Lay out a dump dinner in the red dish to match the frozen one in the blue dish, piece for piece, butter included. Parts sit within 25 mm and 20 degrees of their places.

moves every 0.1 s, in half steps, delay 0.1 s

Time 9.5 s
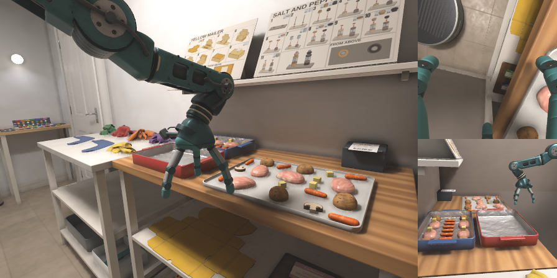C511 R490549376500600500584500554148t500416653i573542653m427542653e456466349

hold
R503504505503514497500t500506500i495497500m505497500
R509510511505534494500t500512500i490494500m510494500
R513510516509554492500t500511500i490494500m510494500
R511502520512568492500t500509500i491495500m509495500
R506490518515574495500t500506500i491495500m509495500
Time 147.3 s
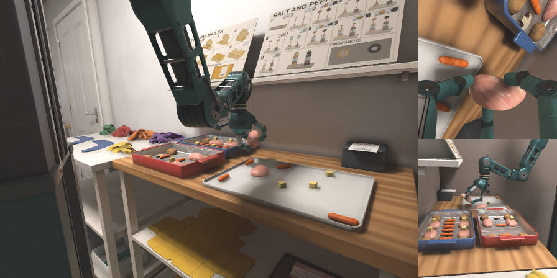C511 R537541457541577549557436552054t500469652i531518652m467519652e493503382

R420480557508550529500t500504498i489499497m512495497
R416486554506552530500i489499497m512495497
R412492552506556530500i489499497m512495497
R408496550506560530500i489499497m512495497
R405500550506562530500t500504499i489499497m512495497
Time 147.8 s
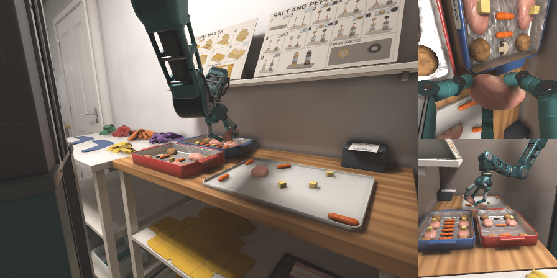C511 R515537472540585534588454510054t500468651i531518652m467519652e489498393

R403506546506564530500i489499497m512495497
R404510544508566531500i489499498m512495497
R408512540508566531500i489499498m512495497
R412514538508564531500i489499498m512495497
R418518533509564533500i489499497m513495496
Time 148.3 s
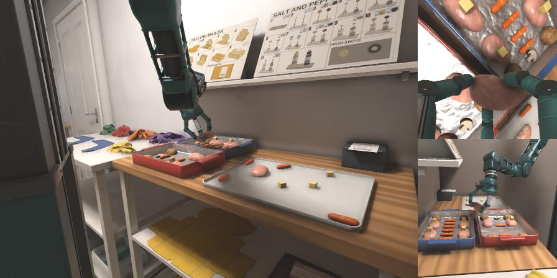C511 R489539484530594517586480454054t500468651i531518652m467519652e480494402

R425518529509564533500i489499497m513495496
R436518523506560533500i489499497m513495496
R448518520506554530500i489499497m512496497
R465520513505540524500i489499497m512496497
R479524505504526517500i489499497m512496497
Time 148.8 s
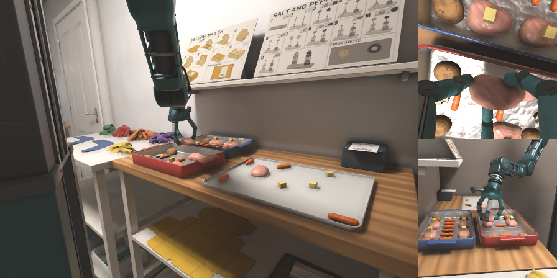C511 R469544492509599511550505413054t500468651i531518652m467519652e474492404

R492538503503512508500i489499497m512496497
R500550500501504502500i488499497m512496497
R503544500i488499498m512496497
R503532500i488499498m512496497
R501520502i488499498m512496497
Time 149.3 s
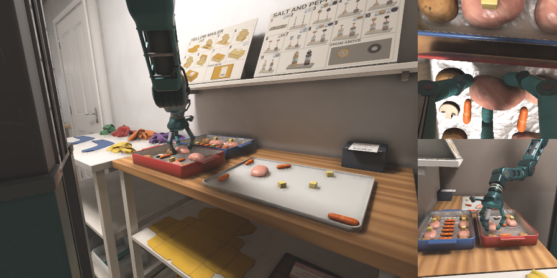C511 R466555493503599512538510408054t500468651i531518652m467519652e473491404

R500512500t500503500i491499498m510497498
R500506500t500501500i497500499m503499499
Rt500499500i501500500m499500500
Rt500499500i501501500
Rt500498500i501501500m499501500
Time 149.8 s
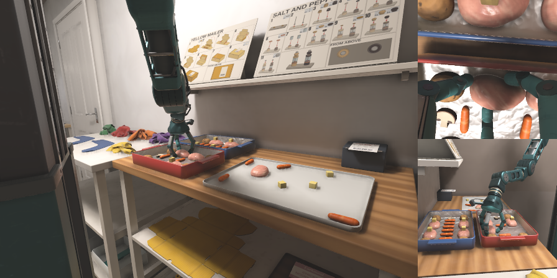C511 R466558493503599512538510408056t500468652i532519652m466520652e473491405

Rt500497500i502501500m498501500
Rt500496500i503502500m497502500
Rt500494500
Rt500494500m499500500
hold
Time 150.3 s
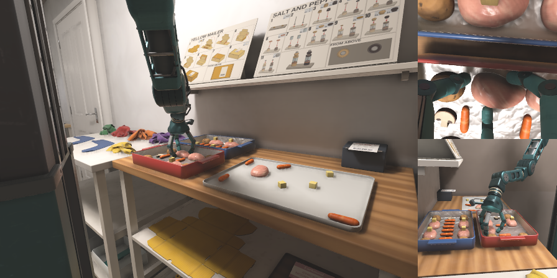C511 R466558493503599512538510408063t500463652i535520652m463521652e473491405

hold
Rm501500501
Rt500499501
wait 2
R499468498
R498440497
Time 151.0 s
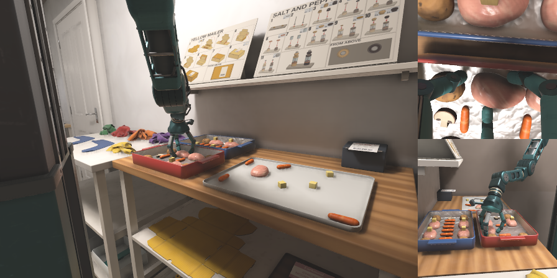C511 R466557493503599512538510408067t500458653i536521652m464521653e473491405

R504436495
R515452490498500501500t500504500i498499501m503498500
R542468473497502502500t500509500i493496501m508496500
R573480454495504503500t500513500i490494500m511494500
R598486441495504503500t500503499i498499499m502499499
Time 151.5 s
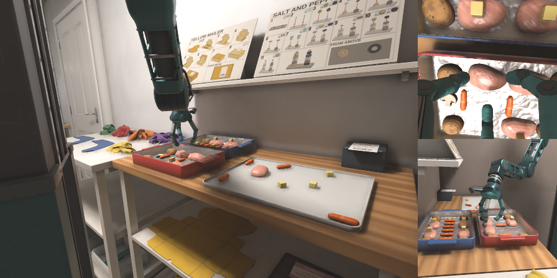C511 R472544488502599511537509408056t500464653i532518653m468518653e475494401

R609488433495504503500t500506498i493496498m507496498
R612490430495506503500t500503500i498499500m502499500
R612494430495506503500i497498501m503498501
R614498432495504503500t500499500i500500501m500500501
R614502432494504502500t500504499i494497498m506497498
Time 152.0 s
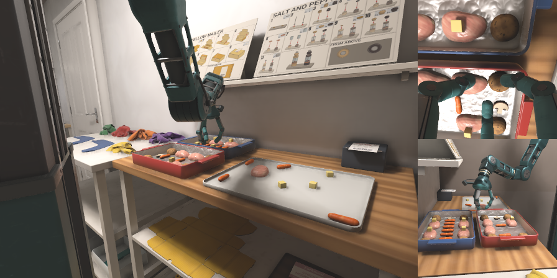C511 R501541470499600507532507406042t500471652i526515653m474515653e487501389

R614506432496506501500t500501500i498499500m502499500
R612510430494506499500t500502500i497498499m503498499
R611512432494506499500t500505499i494496498m506496498
R612514433494506499500t500500501i501500500m499501500
R613518435t500498501i502501501
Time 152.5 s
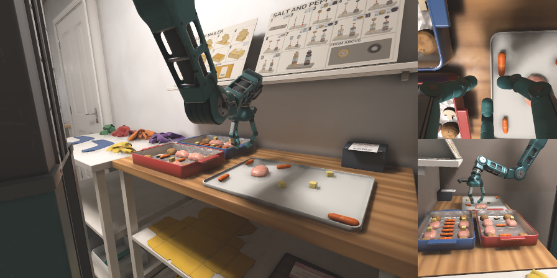C511 R535544449498600503527503404031t500476652i520512651m480511651e501502380

R610520434496504498500t500497501m496502502
R603520437496504498500
R590518444496504498500
R569514456498504497500
R551510469
